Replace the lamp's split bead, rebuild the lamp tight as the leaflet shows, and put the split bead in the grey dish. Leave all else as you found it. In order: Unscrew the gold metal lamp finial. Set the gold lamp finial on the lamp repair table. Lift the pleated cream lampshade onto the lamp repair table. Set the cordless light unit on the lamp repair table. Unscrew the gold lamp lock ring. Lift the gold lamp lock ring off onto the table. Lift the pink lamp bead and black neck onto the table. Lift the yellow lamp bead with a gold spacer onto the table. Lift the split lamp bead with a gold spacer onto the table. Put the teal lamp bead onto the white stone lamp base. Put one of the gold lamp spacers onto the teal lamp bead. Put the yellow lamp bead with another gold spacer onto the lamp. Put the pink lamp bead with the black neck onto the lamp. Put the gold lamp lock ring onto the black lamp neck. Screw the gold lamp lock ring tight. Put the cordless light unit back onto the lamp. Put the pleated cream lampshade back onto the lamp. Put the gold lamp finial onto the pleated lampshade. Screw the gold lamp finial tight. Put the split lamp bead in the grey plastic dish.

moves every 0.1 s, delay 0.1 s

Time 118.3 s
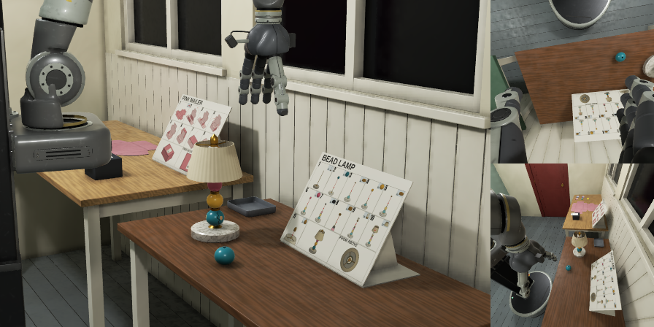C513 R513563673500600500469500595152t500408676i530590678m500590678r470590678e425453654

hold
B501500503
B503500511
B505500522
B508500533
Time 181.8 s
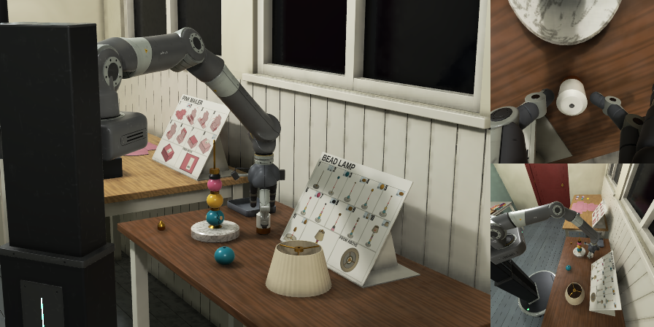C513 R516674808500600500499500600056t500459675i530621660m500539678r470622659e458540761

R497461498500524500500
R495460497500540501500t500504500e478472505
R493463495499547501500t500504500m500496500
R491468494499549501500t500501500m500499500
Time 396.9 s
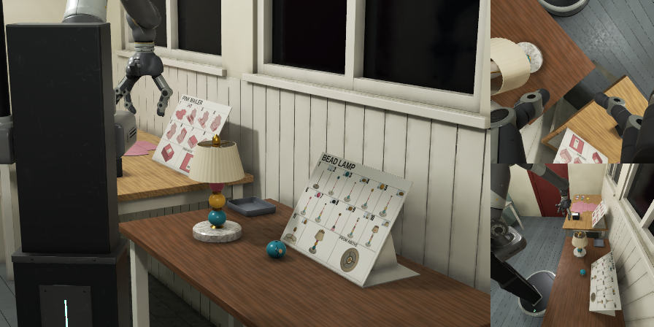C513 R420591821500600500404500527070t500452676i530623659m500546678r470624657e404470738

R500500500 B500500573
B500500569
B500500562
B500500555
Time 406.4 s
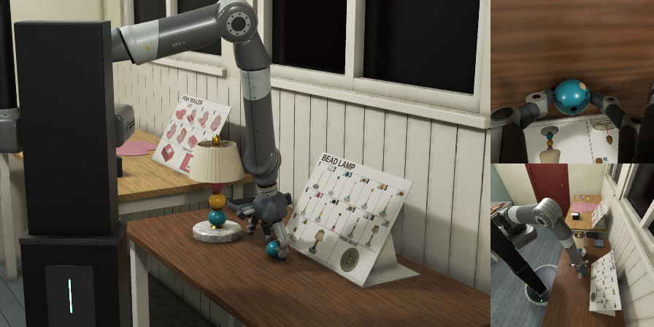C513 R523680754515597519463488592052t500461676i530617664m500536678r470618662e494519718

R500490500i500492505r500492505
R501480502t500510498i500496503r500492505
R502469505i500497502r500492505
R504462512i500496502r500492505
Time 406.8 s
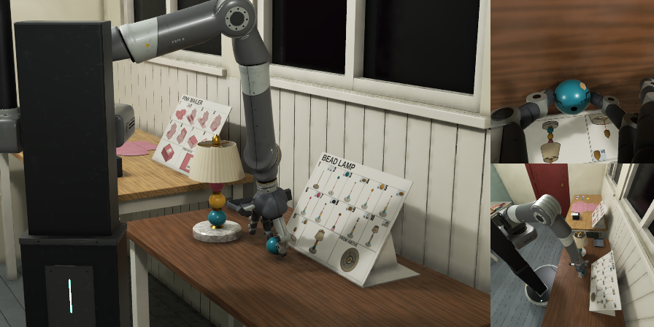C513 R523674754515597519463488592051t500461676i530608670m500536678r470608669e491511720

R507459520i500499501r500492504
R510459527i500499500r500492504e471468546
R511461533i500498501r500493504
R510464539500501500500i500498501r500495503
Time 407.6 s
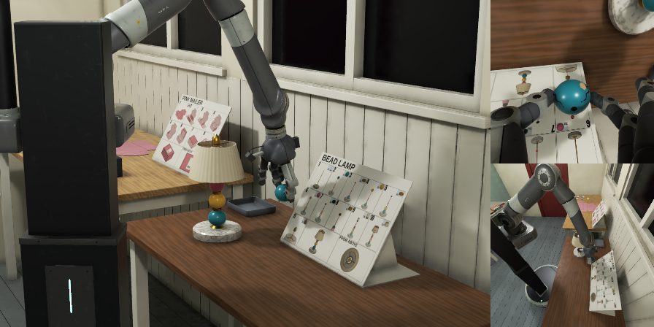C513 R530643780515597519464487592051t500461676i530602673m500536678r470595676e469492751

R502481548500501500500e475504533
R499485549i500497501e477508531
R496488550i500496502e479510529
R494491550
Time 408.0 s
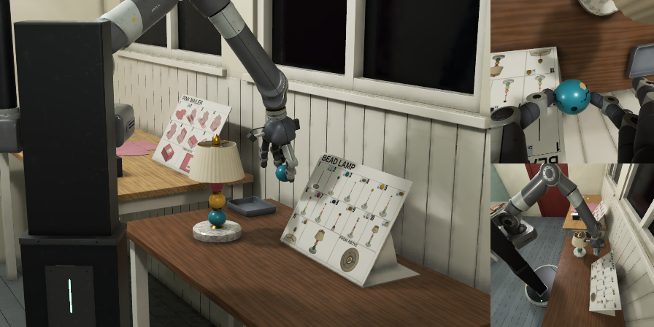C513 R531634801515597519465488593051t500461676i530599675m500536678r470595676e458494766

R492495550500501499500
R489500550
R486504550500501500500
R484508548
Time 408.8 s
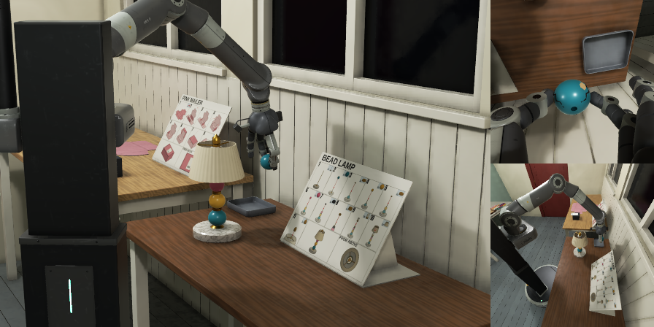C513 R520637845515597517467488594051t500461676i530595676m500536678r470595676e443513787

R477528536
R478533532501500500500
R480538527
R483539520
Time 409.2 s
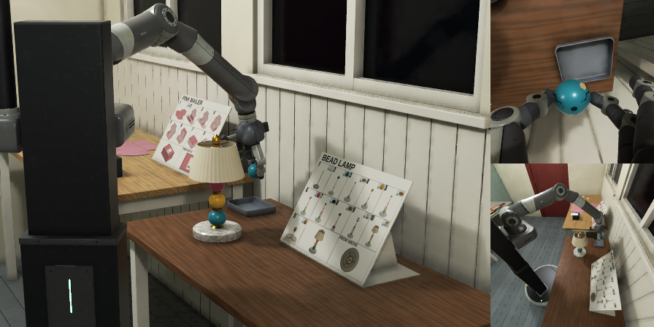C513 R509650862516597517468488594051t500461676i530595676m500536678r470595676e437528795

R488536513
R493530507501501500500
R497522503
R500512501
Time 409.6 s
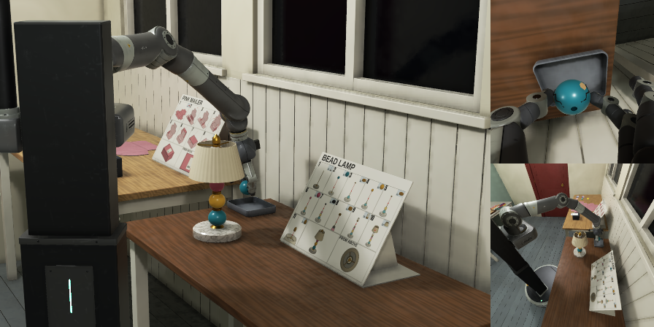C513 R503666868516597517469488594051t500461676i530595676m500536678r470595676e436544797

hold
R501500500
hold
hold
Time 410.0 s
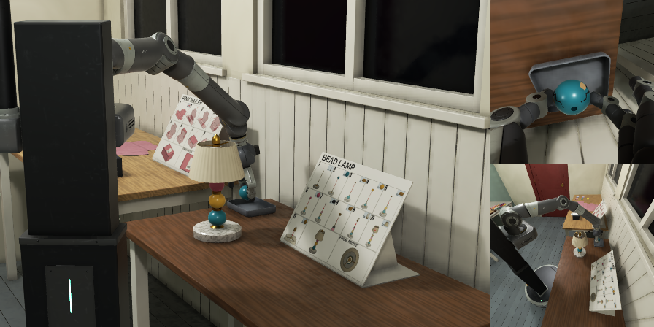C513 R503669869516597518469488594051t500461676i530595676m500536678r470595676e437546797

R500504502
R500509504
R501515503
R501516503
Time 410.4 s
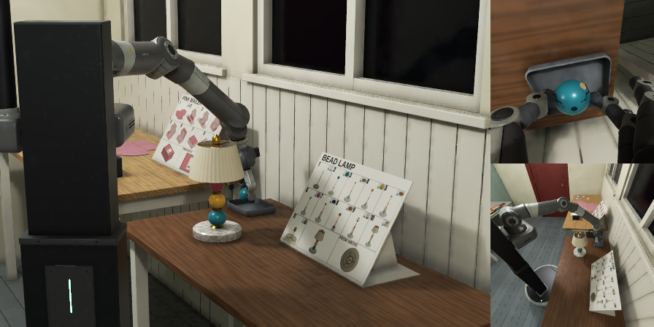C513 R503672870516597518469488594051t500461676i530595676m500536678r470595676e437550796

R500514501
R499510500
R500507500
R500507500
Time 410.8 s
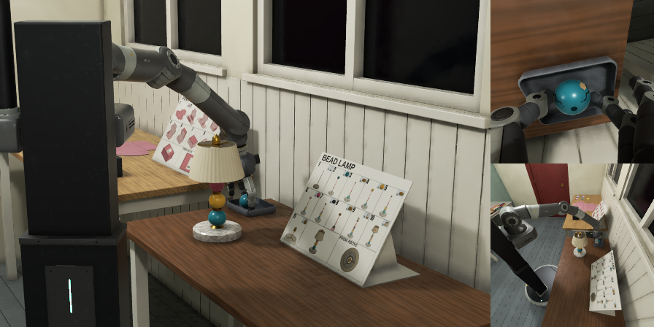C513 R503678870516597518469488594051t500461676i530595676m500536678r470595676e439557795

hold
Rt500507499i500499500m500489498
R500501500500499500500t500502500i500499500m500496500
Rt500499500i500501500m500501500
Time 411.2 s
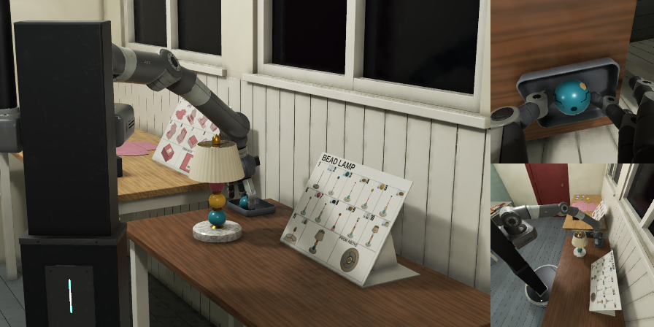C513 R503679871516597518469488594052t500461676i530594677m500536678r470595676e439558795

Rt500498500i500501500m500502500
Rt500497500m500503500
Rt500496500m500504500
Rt500494500i500514492m500506500r500515492
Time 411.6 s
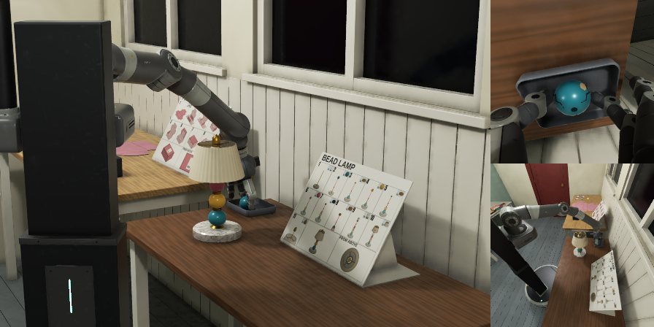C513 R503680871516597518468488594057t500459676i530596676m500539678r470595676e439559795

Ri500517490r500517491
Ri500517490r500520487
R500499500i500516489r500516489
R500494500i500513490r500513490
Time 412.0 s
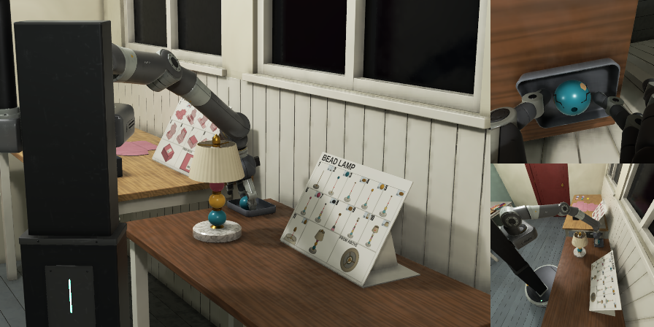C513 R504680871516597518468488594067t500454676i530612667m500544678r470613666e439559795

R499487500r500509493
R500479500i500505495
R500474499t500496500m500504500r500503497e492477505
R499470500t500488500m500513500
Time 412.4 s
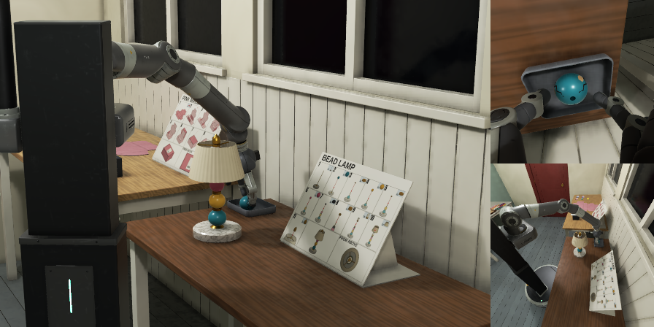C513 R504673870516597518468487594067t500453676i530623658m500544678r470623659e438553796

R499468500t500484500m500516500
R498468497r500503497
R496470493i500501500
R492470488
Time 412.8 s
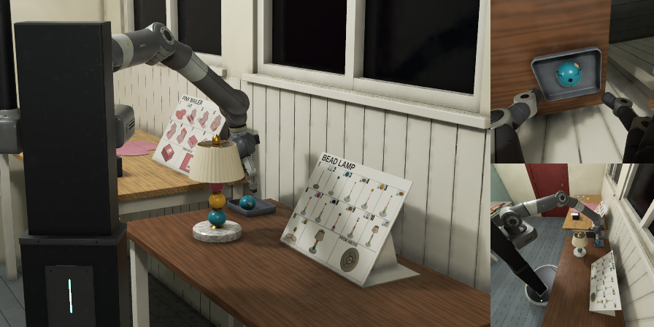C513 R503659869516597519468487594096t500439676i530624657m500559678r470622659e435540797

R490469485
R491464485
R492459487
R494461490499500500500
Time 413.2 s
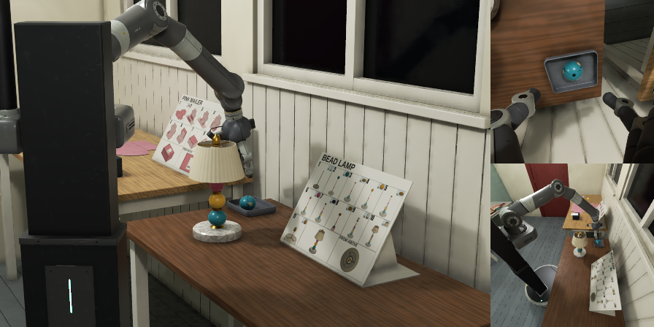C513 R499643863516597519468487594099t500437676i530625657m500560678r470622659e430521796

R496468492
R497477495e490484497
R499485497
R499494498
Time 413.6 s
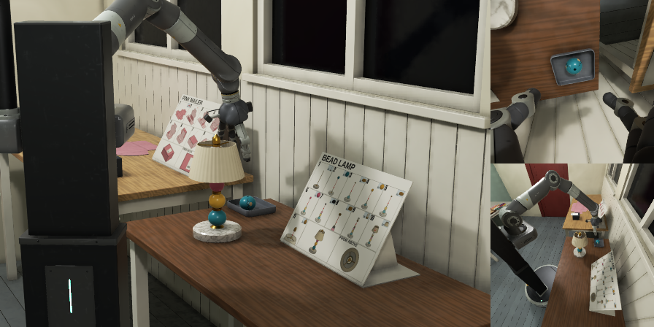C513 R497630860516597518468487594099t500437676i530625657m500560678r470622659e425508792

hold
hold
hold
hold
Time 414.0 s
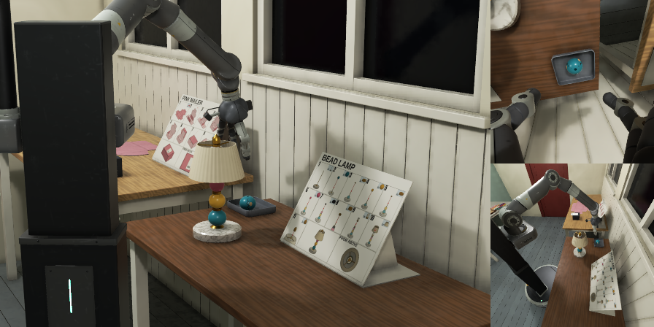C513 R497630860516597518468488594099t500437676i530625657m500560678r470622659e425508792

hold
hold
hold
hold
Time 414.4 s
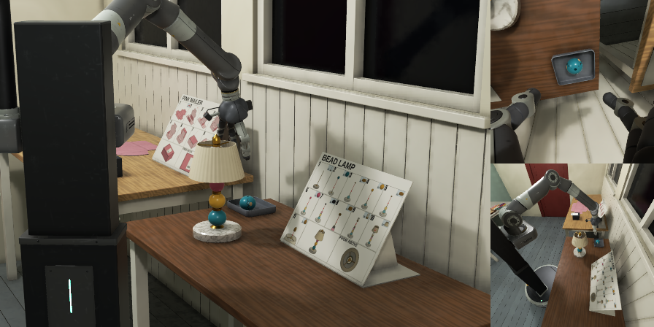C513 R497630860516597518468488594099t500437676i530625657m500560678r470622659e425508792

hold
hold
hold
hold
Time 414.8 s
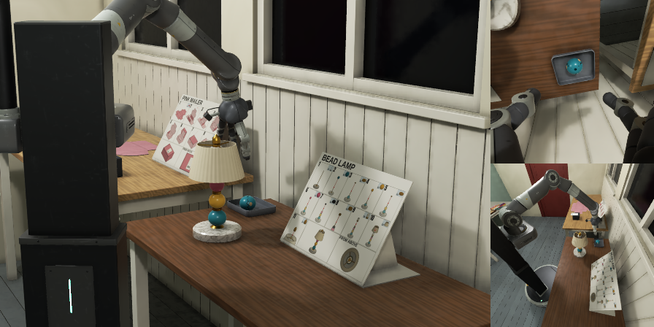C513 R497630860516597518468488594099t500437676i530625657m500560678r470622659e425508792

done
